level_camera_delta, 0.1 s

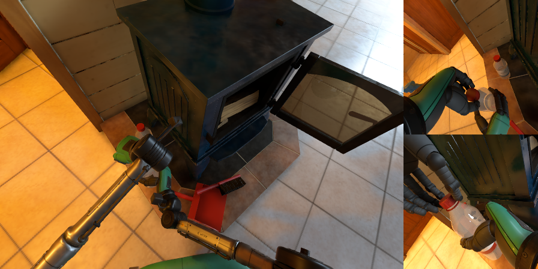R -157 637 215, -85 35 39, 42 1 91, 61, tips 16 9 124, 21 85 125, 4 87 125, -13 88 122, -28 86 109. L -149 538 219, 1 100 1, 85 0 -53, 34, tips 15 -17 124, 21 -65 126, 4 -67 125, -12 -66 122, -28 -69 109. Camera 978, 7 87 49, 100 -8 0

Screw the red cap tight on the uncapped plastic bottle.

R500499500500500500485t501539491i498478497m500487498r502493499l501498500 L502499499500536500495t500500500i500506500m500505500r500505500l500506500
